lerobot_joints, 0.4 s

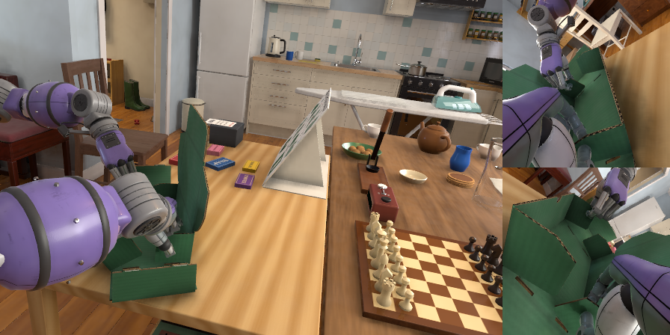R joints 65 41 -54 86 89 -44 -77, 555 -106 821, 42 14 -90, 1 99 16, 0, tips 18 37 107, 19 52 107, 7 45 63, -11 43 56. L joints 45 42 -33 110 64 -56 -49, 475 112 838, 33 -6 -94, -21 97 -13, 0, tips 16 -37 105, 20 -51 107, 6 -43 67, -10 -41 59. Torso joints 436. Base. Camera 472 -700 1230, 33 87 -36, 94 -32 11
{"right_j1.pos": 65.2, "right_j2.pos": 41.3, "right_j3.pos": -53.7, "right_j4.pos": 86.5, "right_j5.pos": 89.1, "right_j6.pos": -43.8, "right_j7.pos": -77.4, "right_grip.pos": 0, "right_thumb_x.pos": 17.7, "right_thumb_y.pos": 37.4, "right_thumb_z.pos": 106.7, "right_index_x.pos": 19.2, "right_index_y.pos": 52.0, "right_index_z.pos": 106.7, "right_middle_x.pos": 6.6, "right_middle_y.pos": 45.2, "right_middle_z.pos": 62.6, "right_ring_x.pos": -10.7, "right_ring_y.pos": 42.6, "right_ring_z.pos": 55.7, "left_j1.pos": 44.6, "left_j2.pos": 41.9, "left_j3.pos": -32.8, "left_j4.pos": 110.2, "left_j5.pos": 64.2, "left_j6.pos": -55.9, "left_j7.pos": -48.6, "left_grip.pos": 0, "left_thumb_x.pos": 16.1, "left_thumb_y.pos": -36.9, "left_thumb_z.pos": 105.1, "left_index_x.pos": 19.5, "left_index_y.pos": -51.4, "left_index_z.pos": 107.1, "left_middle_x.pos": 6.0, "left_middle_y.pos": -43.5, "left_middle_z.pos": 66.7, "left_ring_x.pos": -10.0, "left_ring_y.pos": -40.7, "left_ring_z.pos": 59.3, "t1.pos": 436.4, "forward.pos": 0.0, "left.pos": 0.0, "turn_left.pos": 0.0}

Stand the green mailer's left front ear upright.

{"right_j1.pos": 55.9, "right_j2.pos": 44.7, "right_j3.pos": -51.6, "right_j4.pos": 94.3, "right_j5.pos": 82.2, "right_j6.pos": -27.4, "right_j7.pos": -84.9, "right_grip.pos": 0, "right_thumb_x.pos": 20.2, "right_thumb_y.pos": 46.7, "right_thumb_z.pos": 103.5, "right_index_x.pos": 21.1, "right_index_y.pos": 43.1, "right_index_z.pos": 101.2, "right_middle_x.pos": 6.6, "right_middle_y.pos": 45.2, "right_middle_z.pos": 63.4, "right_ring_x.pos": -10.8, "right_ring_y.pos": 42.7, "right_ring_z.pos": 55.7, "left_j1.pos": 47.3, "left_j2.pos": 37.7, "left_j3.pos": -34.2, "left_j4.pos": 98.8, "left_j5.pos": 69.3, "left_j6.pos": -52.5, "left_j7.pos": -58.8, "left_grip.pos": 0, "left_thumb_x.pos": 18.9, "left_thumb_y.pos": -44.9, "left_thumb_z.pos": 102.2, "left_index_x.pos": 20.9, "left_index_y.pos": -43.9, "left_index_z.pos": 102.5, "left_middle_x.pos": 6.0, "left_middle_y.pos": -44.5, "left_middle_z.pos": 62.8, "left_ring_x.pos": -10.0, "left_ring_y.pos": -41.7, "left_ring_z.pos": 56.3, "t1.pos": 436.1, "forward.pos": 0.1, "left.pos": 0.1, "turn_left.pos": 0.0}
